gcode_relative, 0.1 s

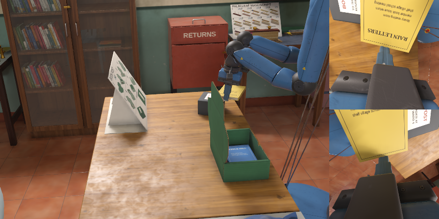R 428 -90 126, 14 1 -99, 99 -8 14, 0. L 440 88 126, 14 -3 -99, -99 7 -14, 0. Base. Camera 135 1688 788, 32 -85 -41, -94 -34 -4

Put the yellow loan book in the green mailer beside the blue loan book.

T1 G91 G1 X0.0 Y0.0 Z0.0 A0.0 B0.0 C0.0 S0.2
M100 (base) -2.1 0.6 3.5
